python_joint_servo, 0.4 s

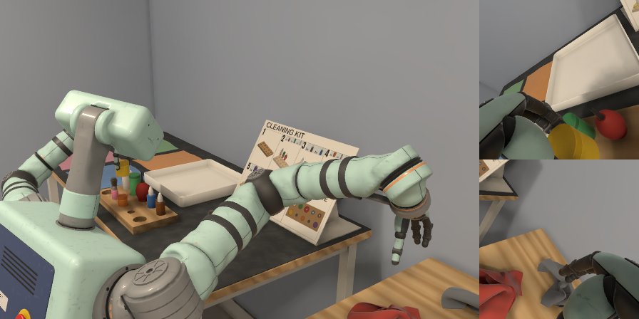R joints 124 13 84 102 -17 -138 -28, 527 -439 1033, 0 0 -100, 100 0 0, 81, tips 13 -10 103, 18 89 104, 3 90 105. L joints 37 82 18 94 101 -115 67, 543 529 959, 0 -1 -100, -92 -40 0, 37, tips 13 -10 104, 18 -59 105, 4 -59 105. Torso joints 108. Base. Camera -238 -751 1461, 68 66 -32, 70 -72 0
right.servo_j([2.173, 0.224, 1.462, 1.782, -0.295, -2.416, -0.490])
right.gripper.move(0.081)
right.move_thumb(0.013, -0.010, 0.103)
right.move_index(0.018, 0.089, 0.104)
right.move_middle(0.003, 0.090, 0.105)
left.servo_j([0.650, 1.427, 0.312, 1.648, 1.754, -2.005, 1.176])
left.gripper.move(0.037)
left.move_thumb(0.013, -0.010, 0.104)
left.move_index(0.018, -0.059, 0.105)
left.move_middle(0.004, -0.059, 0.105)
torso.move(0.108)
base.move(0.000, 0.000, 0.000)

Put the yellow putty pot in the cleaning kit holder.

right.servo_j([2.175, 0.226, 1.461, 1.782, -0.296, -2.418, -0.489])
left.servo_j([0.724, 1.422, 0.293, 1.392, 1.616, -1.944, 1.019])
left.gripper.move(0.022)
left.move_thumb(0.014, -0.027, 0.102)
left.move_index(0.018, -0.047, 0.102)
left.move_middle(0.004, -0.052, 0.103)
